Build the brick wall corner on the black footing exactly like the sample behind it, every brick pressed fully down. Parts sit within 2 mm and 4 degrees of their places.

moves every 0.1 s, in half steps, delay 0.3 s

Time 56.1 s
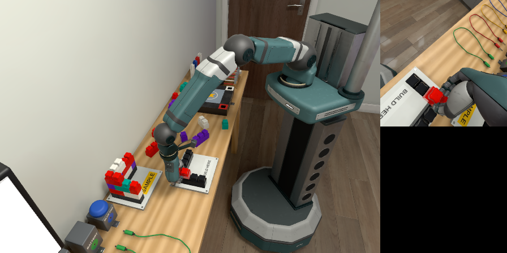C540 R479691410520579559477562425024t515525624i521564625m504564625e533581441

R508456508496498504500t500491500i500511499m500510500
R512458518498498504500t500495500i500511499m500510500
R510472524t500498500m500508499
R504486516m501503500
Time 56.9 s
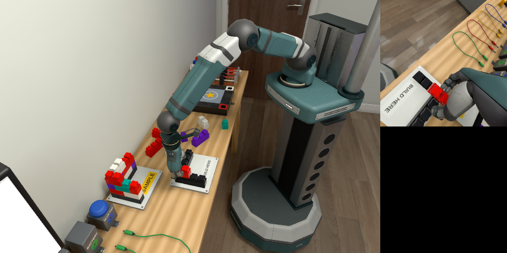C540 R481682414518580557476560424046t515518624i521579625m504579625e536571444

R511486532m499497500
R508508526
R502524510
R498534494
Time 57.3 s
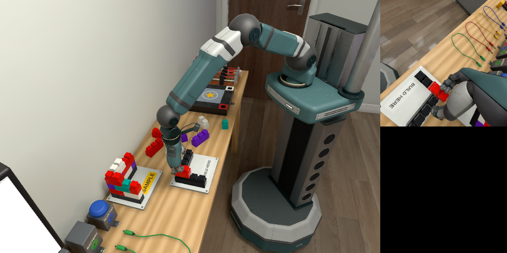C540 R482677416518580557476560424044t515518624i522576625m505577625e538568445

R496536490i500502501
R498540496i500507502m500506502
R502540506i500512503m500511504
R504538510i500517504m500517506
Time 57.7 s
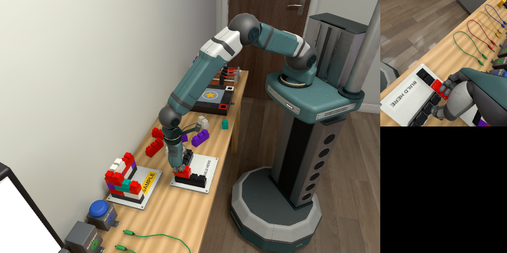C540 R482681417517580557476560423033t515518624i521566623m504566622e537569445

Ri500522504m500521506
Ri500525504m500524506
Ri499528504m500527507
Ri499531504m501530507
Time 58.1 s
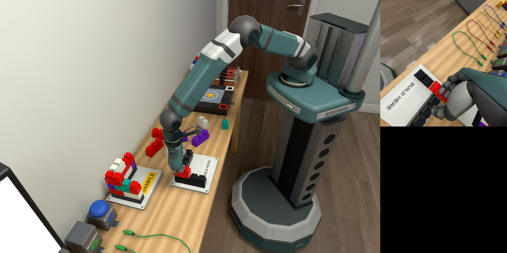C540 R482682416516581556475559423028t515518624i521561622m504561621e537569445

Ri499533503m501532506
Ri500535502m500533506
Ri500538502m500535506
Ri500539501m500536505
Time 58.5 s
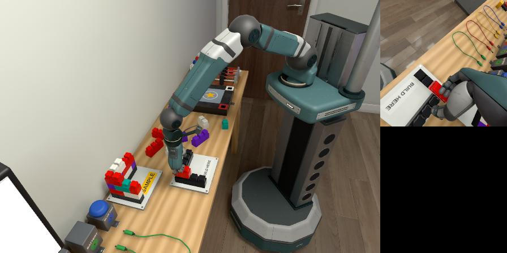C540 R482682416516581556475558423031t515518624i520563623m505565622e537569445

Ri500540500m500538505
R502546510i501540499m500539504
R504552512i501541498m499539503
R504554512i501542498m499540503
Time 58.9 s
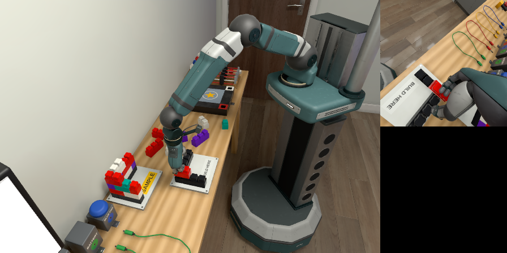C540 R482681417516581556475558423034t515518624i520566624m505568623e537569446

R492506496500500498500t500502501i501541499m499538504
Rt500502500i501541499m498538504
Rt500502500
Ri500489501m500491500
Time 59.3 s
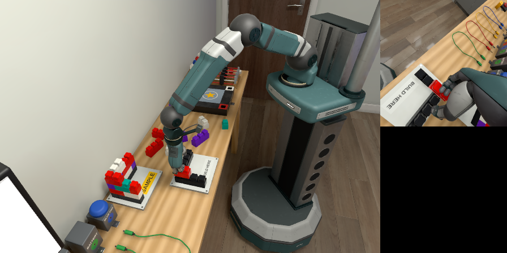C540 R482681417515581556475558423036t515518624i521568624m505570623e537569446

Ri499471503m501474500
R502498502500500500500i499470502m501472498
Ri500482500m500482498
Ri500486499m500485497
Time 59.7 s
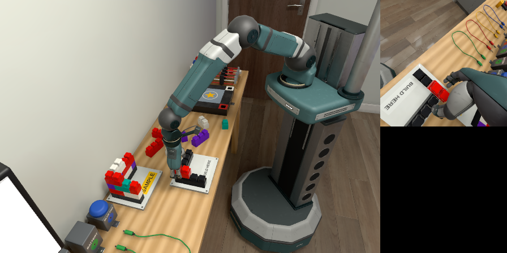C540 R481682416516581556475558423056t515520624i521591625m504591628e537569446

Ri500487499m500485497
Ri500492499m500491497
R498502498i500499500m500494498
Ri500503500m500497499
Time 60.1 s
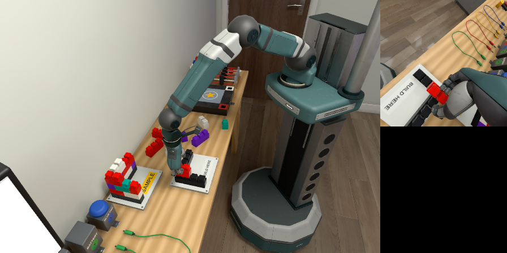C540 R481682416516581556475558423039t515521624i521574625m504574626e537569446

R500500500500500498500t500490500i500513500m500512501
R502500496502500496500t500485500i500517500m500521502
R502502492502500496500
R500506494
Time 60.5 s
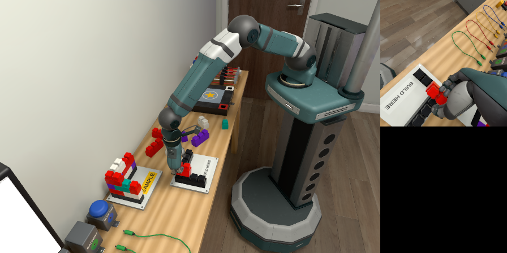C540 R481682416516581556475559423037t515519624i521574625m504569624e537569446

R500512498m500503500
R500522500
R500530500
R500536500
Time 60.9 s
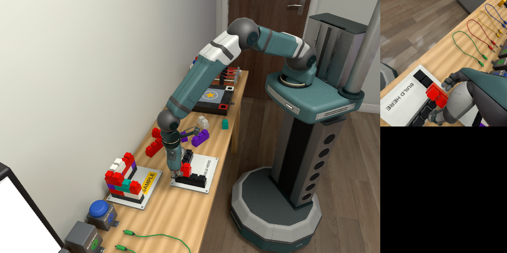C540 R481682415518580557476560424066t515506624i521587625m504588625e537570445

R500534502
R500520500500500500500
hold
hold
